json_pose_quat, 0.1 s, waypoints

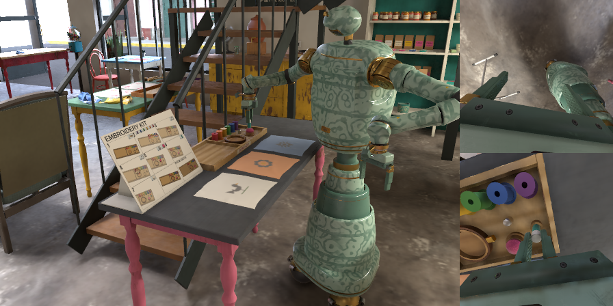R 261 -496 916, 0 -1 -100, -84 -55 1, 19. L 259 402 891, 0 0 -100, 0 -100 0, 110. Base. Camera 1385 1355 1520, -45 -83 -35, -88 48 -2
{"right": {"position": [0.261, -0.496, 0.916], "rotation": [0.004, 0.880, -0.476, 0.001], "gripper": 0.019}, "left": {"position": [0.259, 0.402, 0.891], "rotation": [0.000, -1.000, 0.000, 0.000], "gripper": 0.110}, "base": [0.000, 0.000, 0.000]}

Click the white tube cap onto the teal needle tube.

{"right": {"position": [0.260, -0.496, 0.915], "rotation": [0.003, 0.879, -0.477, 0.005], "gripper": 0.036}, "base": [0.000, 0.001, 0.000]}
